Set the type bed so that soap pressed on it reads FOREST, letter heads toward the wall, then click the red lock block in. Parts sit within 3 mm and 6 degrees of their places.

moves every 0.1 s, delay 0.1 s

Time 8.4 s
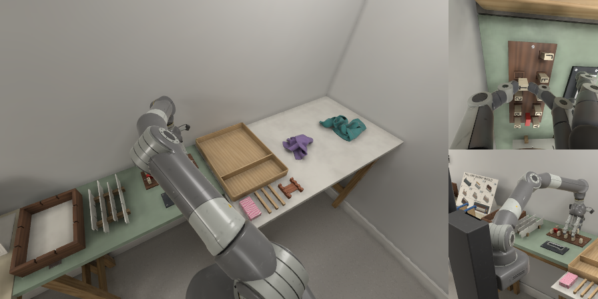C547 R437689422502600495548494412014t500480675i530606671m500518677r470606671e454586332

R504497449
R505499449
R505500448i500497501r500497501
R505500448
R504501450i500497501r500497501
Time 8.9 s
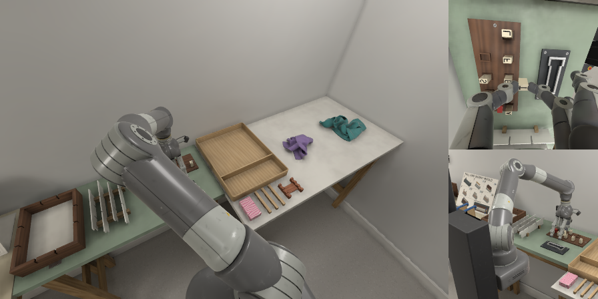C547 R439688394502600495548495412014t500480675i530599675m500518677r470599675e450569310

R504503454i500496501r500496502
R503509465
R500514478
R499513489
R500508497
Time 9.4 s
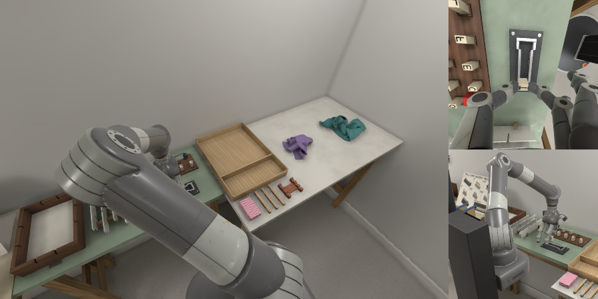C547 R440693375503600495548494412014t500480675i530594676m500518677r470595677e449564300

R500503500
R500501500
hold
hold
hold
R500502500
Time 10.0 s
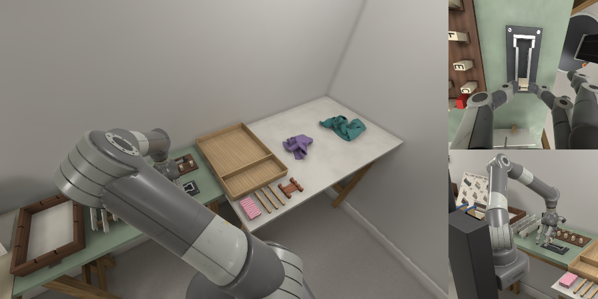C547 R440694375503600495547494412014t500480675i530594676m500518677r470595677e449565301

R499504499
R499505499
R499505499
R499505499
R499506499
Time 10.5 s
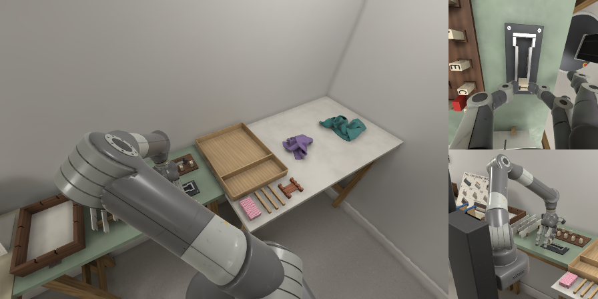C547 R439697374503600494548494412014t500480675i530594676m500518677r470595677e448566301

R499506500
R499506500
R500505499
R500504499
R500503500
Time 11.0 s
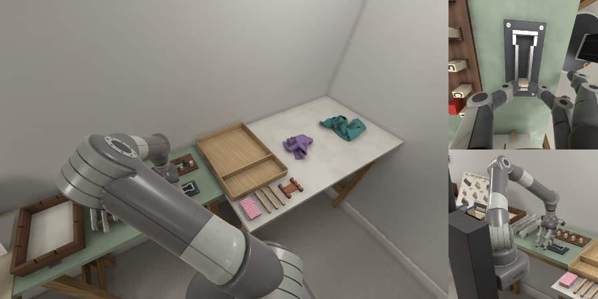C547 R439700374503600495548494412014t500480675i530594676m500518677r470595677e447568302

R500502500
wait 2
Rt500508497m500488496
Rt500501500m500498500
Rt500499500m500501500
Rt500497500m500502500
Rt500497500m500503500
Rt500495500i500506498m500505500r500506497
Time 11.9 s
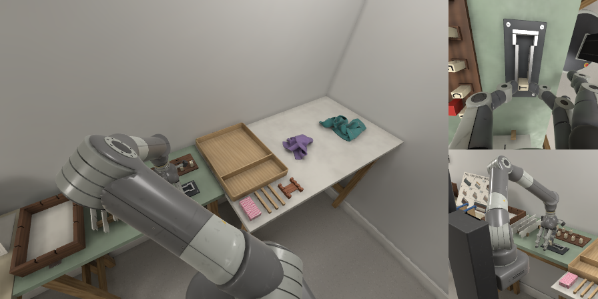C547 R439700374503600494548494412020t500477676i530594676m500520678r470595677e447568302

Rt500495500i500518491m500505500r500517491
Ri500520489r500517491
Ri500518489r500516490
R500500500i500513490m500501500r500511492
R500496500i500509492
